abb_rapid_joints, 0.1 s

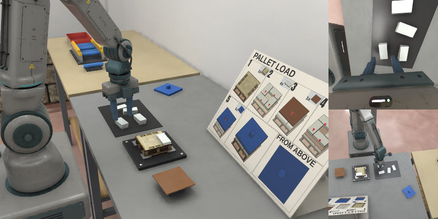R joints 0 7 27 136 -4 38 -72, 351 140 53, 0 1 -100, 98 20 0, 44. Torso joints 455. Base. Camera 88 -769 552, 37 81 -46, 91 -42 0
MoveAbsJ [0.1,6.7,26.8,136.1,-4.3,37.9,-71.6], vmax, fine, tool0;
g_MoveTo 43.8;
Set_torso [455.0];
Set_base [0.0,0.0,0.0];

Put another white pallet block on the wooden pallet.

MoveAbsJ [-0.1,7.7,26.6,136.3,-5.2,36.8,-70.9], vmax, fine, tool0;
Set_base [0.1,0.0,0.0];
